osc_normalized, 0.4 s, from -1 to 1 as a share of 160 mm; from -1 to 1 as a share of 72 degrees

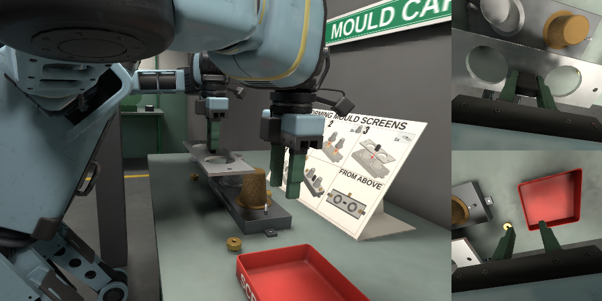R 415 -391 167, 0 0 -100, -1 -100 0, 44. L 371 -97 178, 1 0 -100, 0 -100 0, 32. Base. Camera 187 -752 318, 31 92 -23, 95 -31 4

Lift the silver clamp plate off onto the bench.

[0.000, 0.000, 0.000, 0.000, 0.000, 0.000, 0.20, -0.189, 0.003, -0.396, 0.000, 0.000, 0.000, 1.00, 0.000, 0.000, 0.000]
